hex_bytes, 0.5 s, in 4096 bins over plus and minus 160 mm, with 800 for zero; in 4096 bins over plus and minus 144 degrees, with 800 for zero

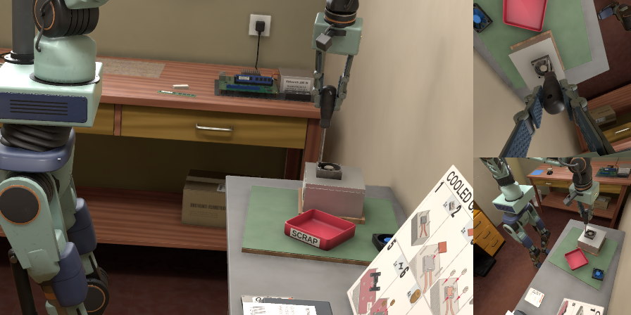R 234 432 1637, 2 97 25, -98 -2 18, 30. Base. Camera 708, 3 34 94, 100 -8 0

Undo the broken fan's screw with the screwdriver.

7DF7C88077288084C2FF7800800800
